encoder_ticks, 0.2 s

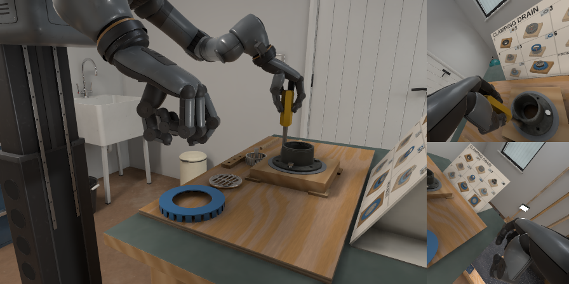R joints 80 86 -99 123 -131 41 -112, 482 -203 204, 1 0 -100, 99 16 1, 9, tips 17 29 107, 25 64 109, 6 44 75, -13 40 67. L joints 17 58 -41 121 16 -87 88, 532 271 193, 2 0 -100, -82 -57 -1, 20, tips 17 -30 122, 25 -66 124, 6 -68 124, -13 -41 64. Torso joints 858. Base. Camera 690 -535 319, -41 87 -27, 91 42 0
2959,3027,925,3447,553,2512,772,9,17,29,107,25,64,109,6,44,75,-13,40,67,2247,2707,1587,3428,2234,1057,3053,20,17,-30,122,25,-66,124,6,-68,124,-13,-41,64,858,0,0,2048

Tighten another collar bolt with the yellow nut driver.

2959,3025,925,3446,553,2513,773,9,17,29,107,26,64,109,6,44,75,-13,40,67,2203,2837,1609,3458,2334,1324,2817,5,19,-51,116,24,-56,121,6,-56,119,-13,-41,61,859,0,0,2048
